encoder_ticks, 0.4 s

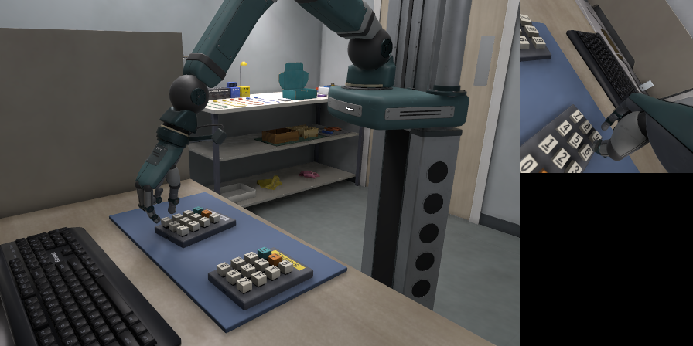R joints -25 54 87 11 -15, 619 270 58, -8 -20 -98, 79 59 -18, 11, tips 15 28 125, 16 65 126, 6 44 74. Torso joints 638. Camera 586 1008 365, -21 -93 -30, -98 22 0
1761,2666,3042,2176,1883,11,15,28,125,16,65,126,6,44,74,638

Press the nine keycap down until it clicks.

1761,2673,3079,2034,1909,11,15,28,125,16,65,126,6,44,73,638
